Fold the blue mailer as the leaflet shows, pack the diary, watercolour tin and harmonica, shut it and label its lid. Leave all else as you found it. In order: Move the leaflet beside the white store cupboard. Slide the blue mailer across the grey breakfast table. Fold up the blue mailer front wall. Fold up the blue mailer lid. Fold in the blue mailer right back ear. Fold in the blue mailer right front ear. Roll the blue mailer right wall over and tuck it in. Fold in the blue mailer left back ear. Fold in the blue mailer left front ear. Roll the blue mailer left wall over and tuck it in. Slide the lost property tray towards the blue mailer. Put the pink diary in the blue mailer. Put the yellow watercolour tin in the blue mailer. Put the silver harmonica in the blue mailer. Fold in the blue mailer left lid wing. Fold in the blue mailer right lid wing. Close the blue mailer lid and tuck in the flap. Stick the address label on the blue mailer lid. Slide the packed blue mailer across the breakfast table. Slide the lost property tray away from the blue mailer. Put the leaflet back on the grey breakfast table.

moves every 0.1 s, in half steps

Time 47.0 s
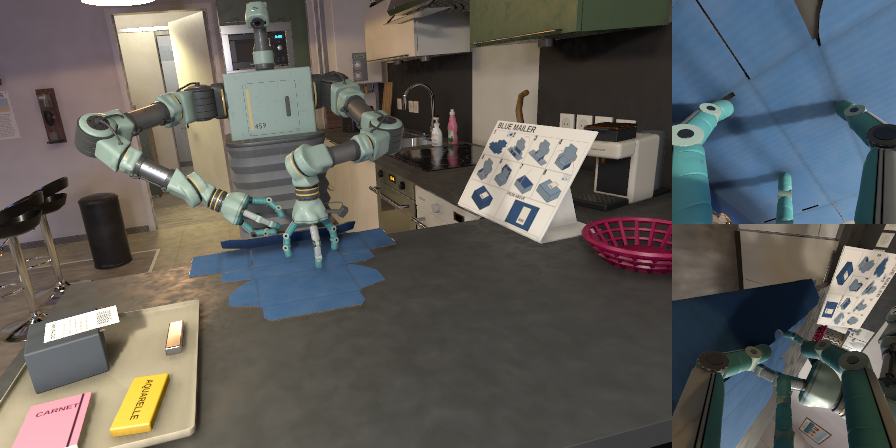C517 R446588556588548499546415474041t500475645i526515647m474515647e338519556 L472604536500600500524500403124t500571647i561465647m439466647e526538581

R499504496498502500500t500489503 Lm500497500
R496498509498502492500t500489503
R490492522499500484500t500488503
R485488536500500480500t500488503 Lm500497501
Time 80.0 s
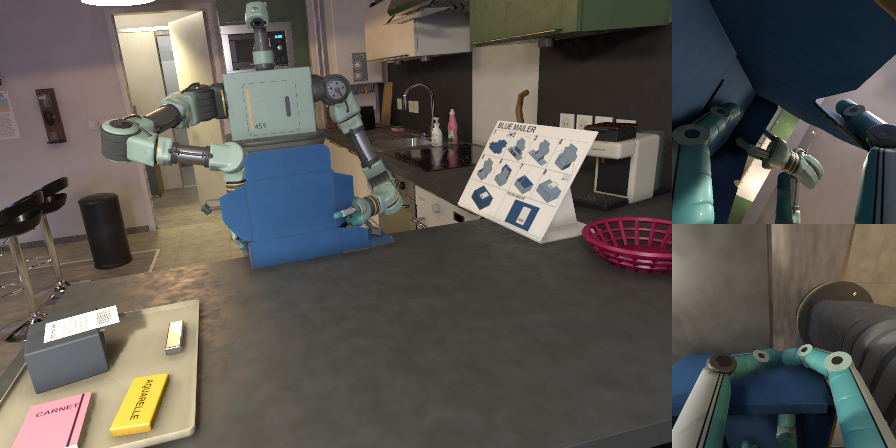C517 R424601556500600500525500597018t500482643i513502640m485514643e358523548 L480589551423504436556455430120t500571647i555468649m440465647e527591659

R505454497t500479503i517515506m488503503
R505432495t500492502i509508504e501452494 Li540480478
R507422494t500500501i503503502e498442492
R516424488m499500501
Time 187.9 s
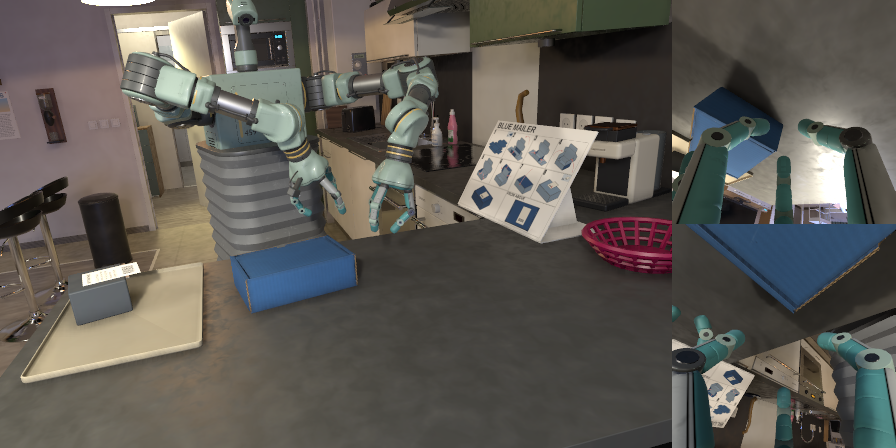C517 R486567530534585541436489576088t500444647i542524647m456525647e401491499 L517578510472595486596528497043t500527645i523487646m470482646e550500584

R596434547529502435500t500508500i490494500m510494500 L569476596504526479500t500498501i498501501m507504501
R593426536529510435500t500508500i489494500m511494500 L569480598503528477500t500498501i499501501m507504501
R591420516527522435500t500511500i489494500m511494500 L570482600505528476500t500497499i495503498m507504498e534472566
R585418499525530435500t500512500i489494500m511494500 L570482600506528478500t500499500i499501500m502501500e530472567
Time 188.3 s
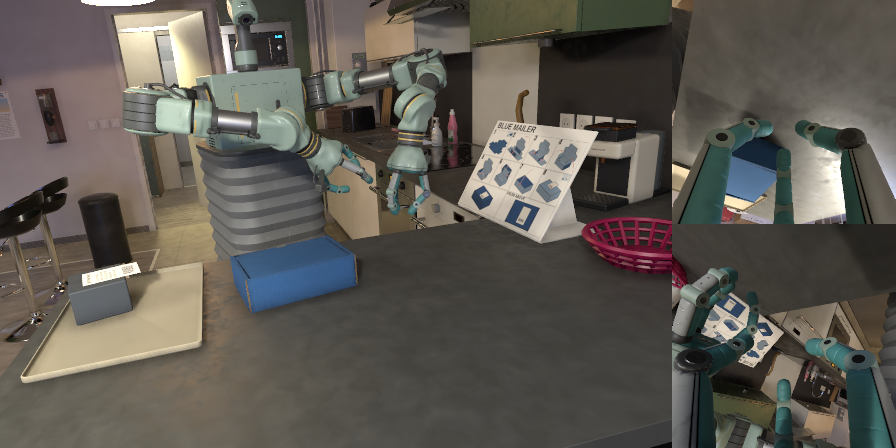C517 R505554537565557551438501578061t500455647i530517647m469518647e398506497 L531575528484598492597515481031t500523646i519489646m478487646e558495598

R581418475520540441500t500512500i490494500m511494500 L569482598506528478500t500499500i499501500m502501500e529476572
R572422454519548443500t500513500i495497500m505497500 L569482598505528476500t500495499i494503498m507504498
R561432432514556450500t500513500i496498500m505497500 L569482598505528476500t500501500i500500501m500501500
R550448414511562457500t500502499i496498498m504497498e521464502 L569482594504526479500t500502501i502498501m500500501
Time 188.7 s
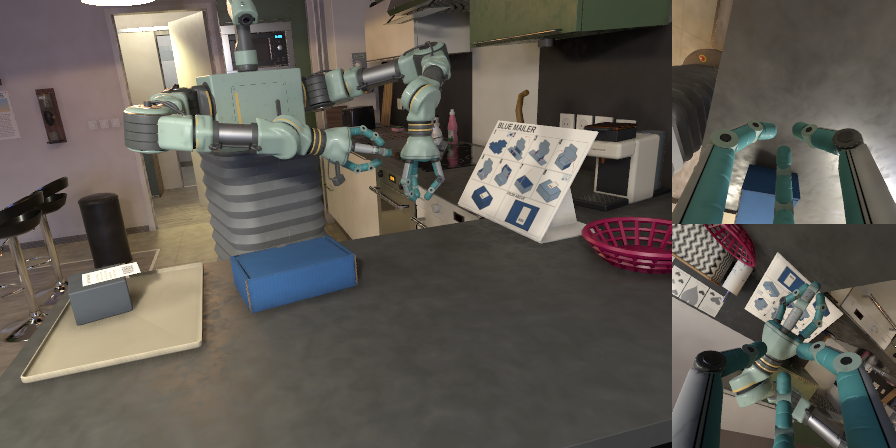C517 R519540529591524534463509593036t500472647i521512647m478513647e397512497 L544572545497600496593502464023t500520645i516491645m482489645e564491613

R532462397507566466500t500505497i491495496m510494496e527446504 L547486568503518485500e514500548
R515482387503570475500t500503499i498499499m502499499e528464506 L524490536502510491500e504496522
R495502378499572486500t500508499i495497498m506497498 Le500502498
R481520377495572495500t500510498i491494496m510495496 L496498499i501500500
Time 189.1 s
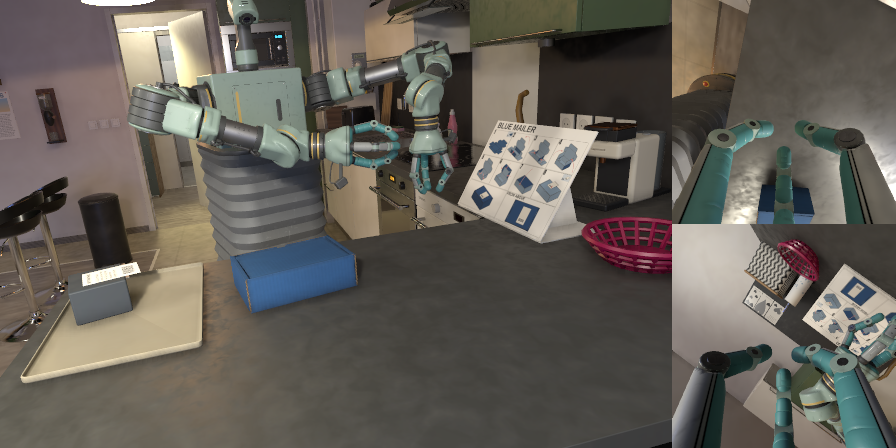C517 R524535509600507494505509599024t500477645i516509645m484509645e402504498 L551570554503600498590496457030t500523647i519488646m480488647e566490621

R463532383493572506500t500511496i487493494m513493494
R453540393490568512500t500497502i507504503m493504503
R442550406490566519500
R433556414489562525500
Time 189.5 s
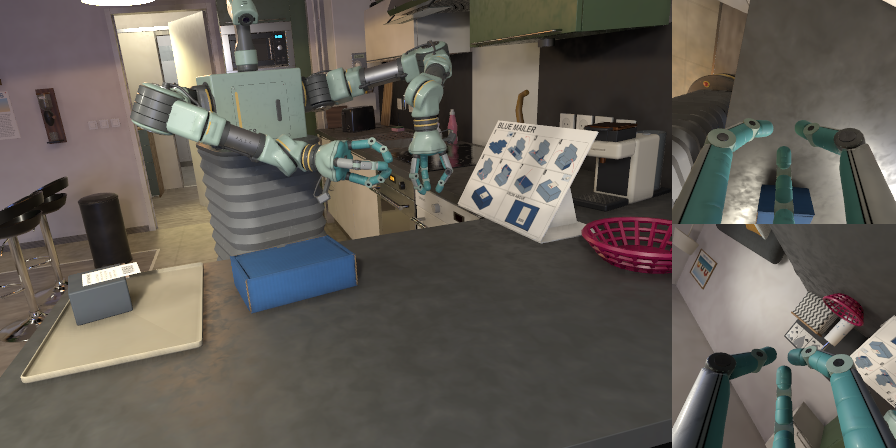C517 R517543487588510454544515588020t500480646i515509645m485509645e404504498 L551570554503600498590496457030t500523647i520488646m480488647e566490621

R422560422488560531500
R416562430487556535500
R408562440484554542500e515520503
R401560447484552548500e517520505
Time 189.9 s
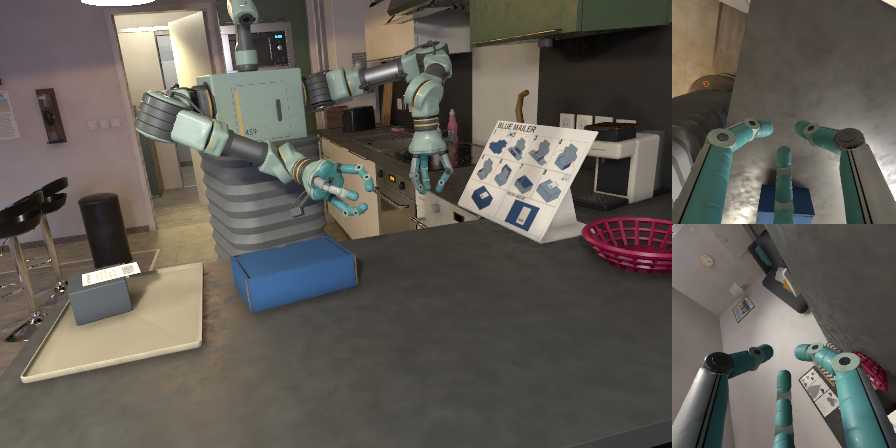C517 R502554473563521426567533566029t500477647i519511646m480511646e405508498 L551570554503600498590496457030t500523647i520488646m480488647e566490621

R395558458483548555500e517518505
R391554468482546561500e520522506
R391550478481542567500e520524506
R391542486481538574500e520520506
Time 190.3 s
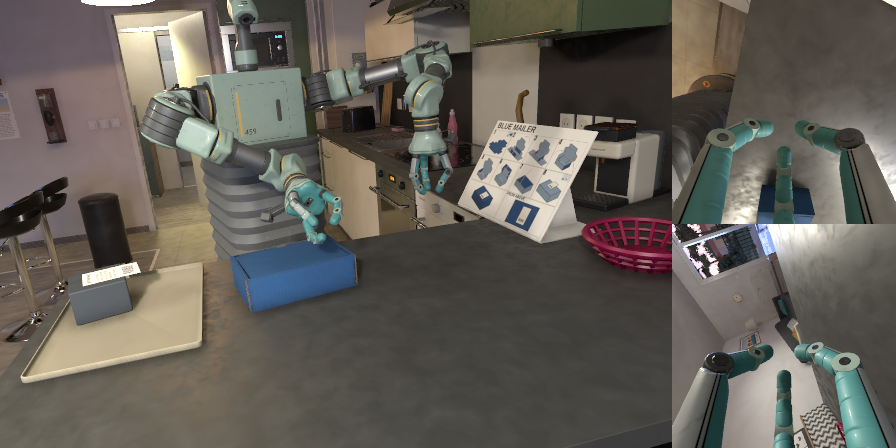C517 R482564466530529409565564542029t500477647i520511646m480511646e407511499 L551570554503600498590496457030t500523647i520488646m480488647e566490620

R397536495481532577500
R406526499482526581500
R415518505485520583500
R424512508486516581500
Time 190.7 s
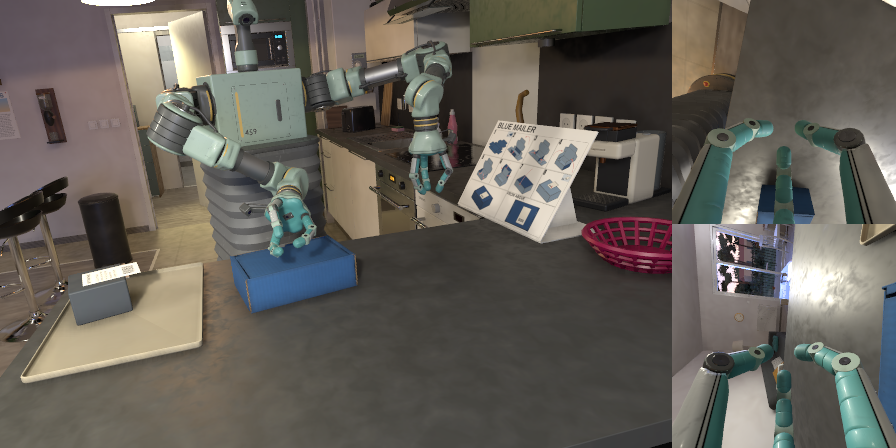C517 R464570465501526403531592524029t500477647i520511646m480511646e410515500 L551570554503600498590496457030t500523647i520488646m480488647e566491621

R446506507490510559500
R475500505494506530500
hold
hold
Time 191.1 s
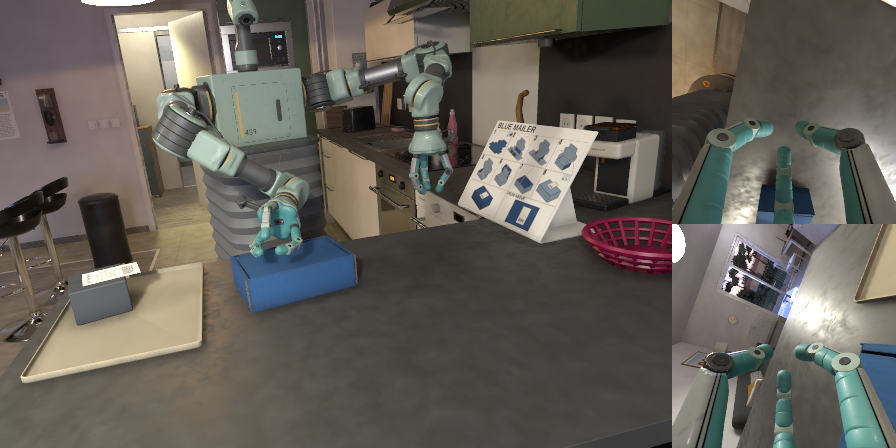C517 R458571465490520402507598519029t500477647i520511646m480511646e412516501 L551570554503600498590496457030t500523647i520488646m480488647e566490621

hold
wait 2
R492498502
L494496501
R493498504
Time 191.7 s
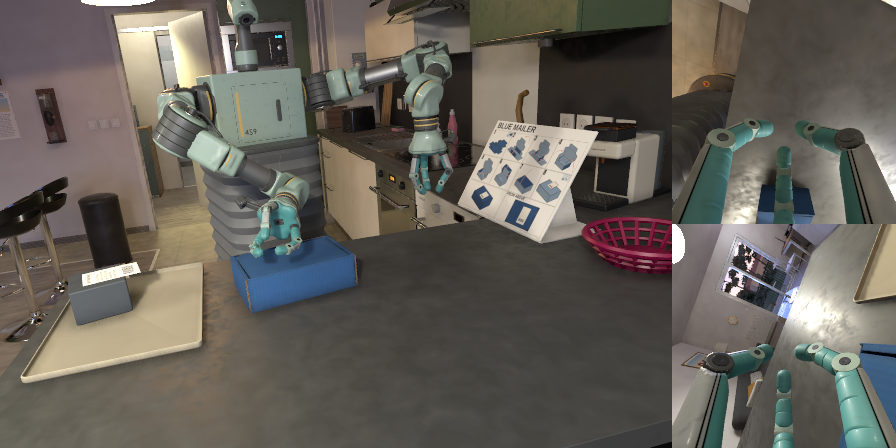C517 R457571465490520403508598519029t500477647i520511646m480511646e412516501 L551570554503600498590496457030t500523647i520488646m480488647e566490620

hold
R495496503
hold
hold
B500501498
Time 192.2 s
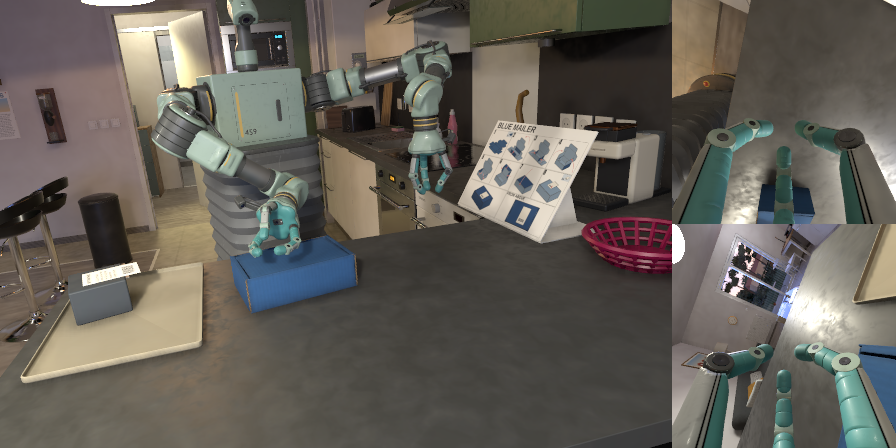C517 R457571465490520403508598519029t500477647i520511646m480511646e411516500 L551570554503600498590496457030t500523647i520488646m480488647e566490620

B499504490
B497510477
B495516464
B494521452
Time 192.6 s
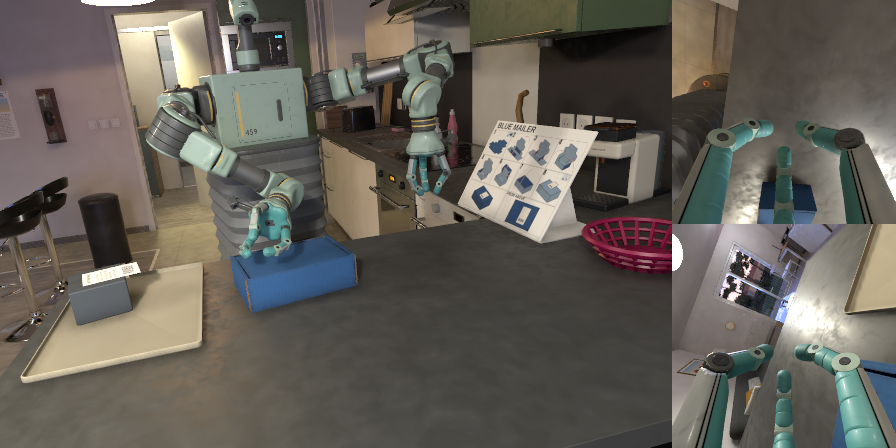C517 R450571466484520403509598519029t500477647i520511646m480511646e407516504 L548570549503600498587496452030t500523647i520488646m480488647e568490615

B493525442
B492529433
L500498500 B491532426
B491534422
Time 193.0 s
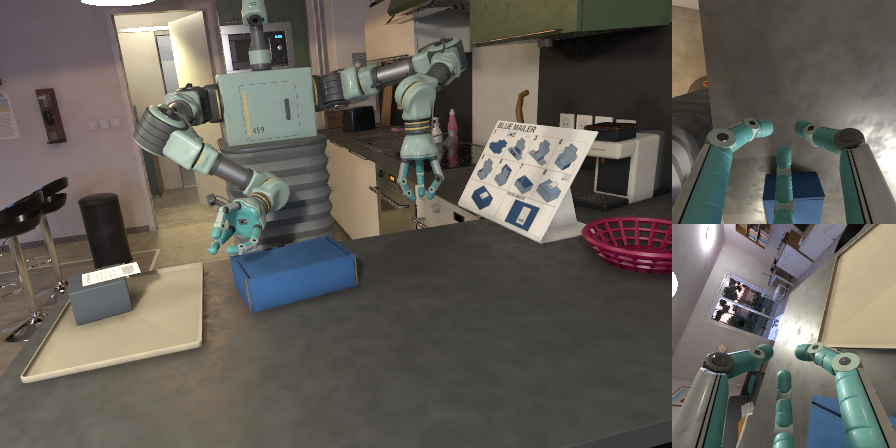C517 R430571473467520408512598517029t500477647i520511646m480511646e394516518 L542570536503600497577496436030t500523647i520488646m480488647e573490597

B491535420
B491534420
B492533422
B492532427
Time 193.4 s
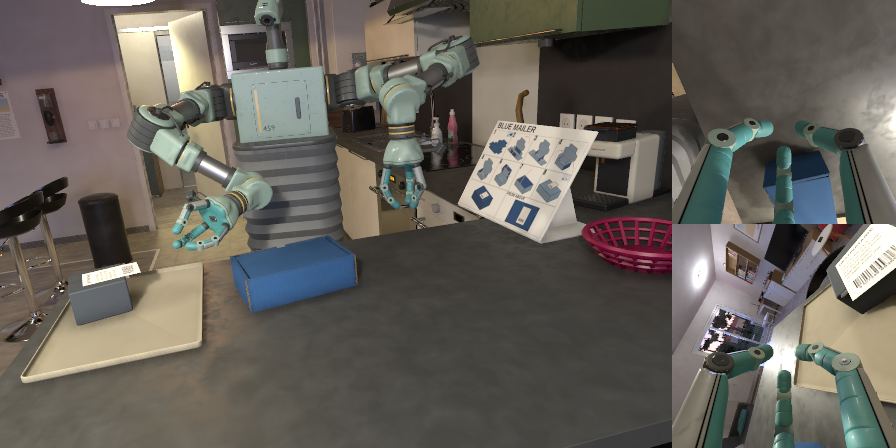C517 R407571486447520418516598514029t500477647i520511646m480511646e382516538 L530570522502600497560496420030t500523647i520488646m480488647e574490574

B492529434
B493525442
B494520453
B496515465
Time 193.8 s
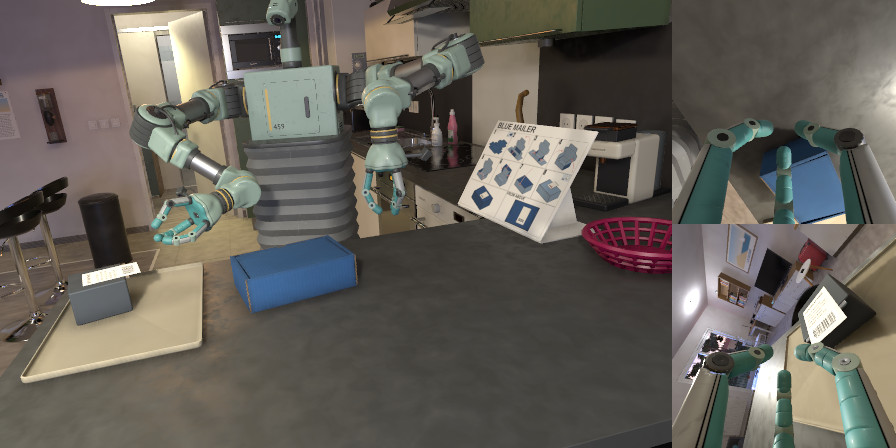C517 R392571499433520428518598511029t500477647i520511646m480511646e376516554 L520570513501600497546496411030t500523647i520488646m480488647e571490557

B497509478
B499504490
hold
R499498504
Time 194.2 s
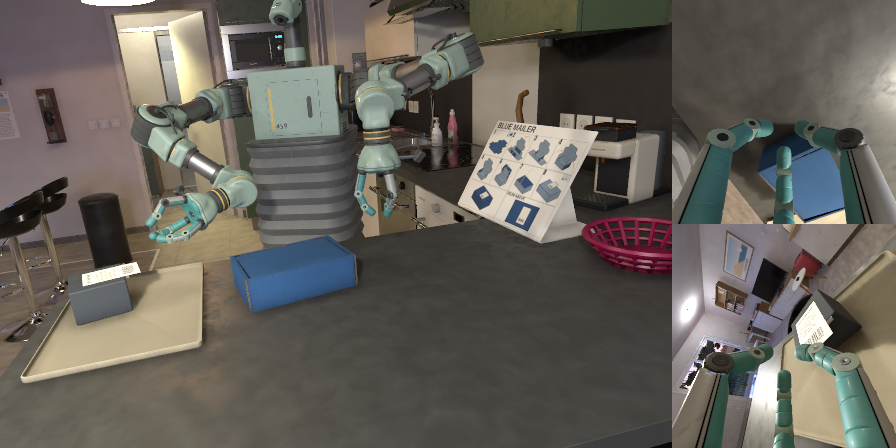C517 R388571502431520431518598510029t500477647i520511646m480511646e375516558 L516570511501600497542496409030t500523647i520488646m480488647e570490553

Re509496496
hold
hold
hold
